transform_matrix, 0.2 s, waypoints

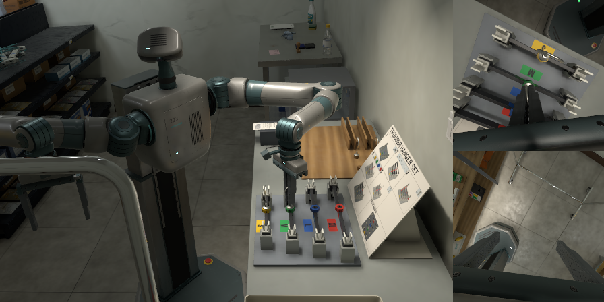R 221 -567 283, 0 0 -100, -54 -84 0, 128. L 533 68 123, 0 0 -100, -95 32 0, 3. Base. Camera 1255 -946 974, -62 63 -47, 74 67 -8
right matrix: 0.843 -0.538 -0.001 0.221 -0.538 -0.843 -0.003 -0.567 0.000 0.003 -1.000 0.283; gripper: 0.128
left matrix: -0.319 -0.948 -0.001 0.533 -0.948 0.319 0.001 0.068 -0.001 0.001 -1.000 0.123; gripper: 0.003
base: 0.000 0.000 0.000

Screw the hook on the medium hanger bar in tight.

right matrix: 0.850 -0.527 0.000 0.220 -0.527 -0.850 0.001 -0.567 -0.001 -0.001 -1.000 0.283
left matrix: -0.756 -0.655 -0.001 0.533 -0.655 0.756 0.003 0.068 -0.001 0.003 -1.000 0.122; gripper: 0.000
base: 0.000 -0.001 -0.001
